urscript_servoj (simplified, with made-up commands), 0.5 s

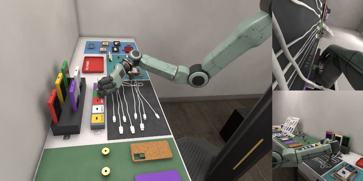R joints -23 21 80 69 -71 -141, 593 445 51, 57 71 -42, -74 66 11, 2, tips 20 41 129, 24 69 132, 8 54 76, -13 51 68. Torso joints 623. Base. Camera 108 832 532, 44 -66 -61, -79 -61 9
servoj([-0.4047, 0.3697, 1.3966, 1.2083, -1.2389, -2.4627])
rq_move(251)
set_thumb([0.020, 0.041, 0.129])
set_index([0.024, 0.069, 0.132])
set_middle([0.008, 0.054, 0.076])
set_ring([-0.013, 0.051, 0.068])
set_torso([0.623])
set_base([0.000, 0.000, 0.0000])

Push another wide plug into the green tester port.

servoj([-0.4039, 0.3716, 1.3767, 1.2094, -1.2343, -2.4770])
rq_move(255)
set_thumb([0.026, 0.067, 0.112])
set_index([0.030, 0.041, 0.113])
set_ring([-0.013, 0.052, 0.067])
set_base([0.000, 0.000, 0.0002])
